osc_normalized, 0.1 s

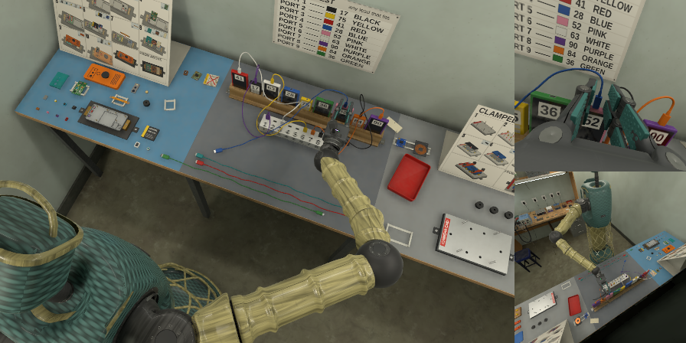R 1010 -267 990, 99 17 0, 17 -99 0, 23. Base. Camera 183 -372 2242, 33 19 -93, 51 -86 0

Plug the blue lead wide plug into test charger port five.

[-0.107, -0.011, 0.017, 0.011, 0.043, -0.002, 0.59, 0.000, 0.000, 0.000]
